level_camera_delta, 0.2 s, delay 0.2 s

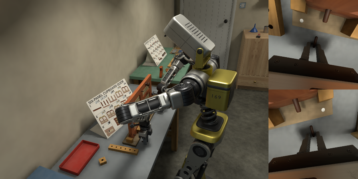R 148 934 1329, 0 100 0, 40 0 92, 20. L -5 934 978, 0 100 0, 40 0 92, 20. Base. Camera 947, -4 48 88, 100 9 0

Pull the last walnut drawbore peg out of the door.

R500494500 L500494500 B500500500
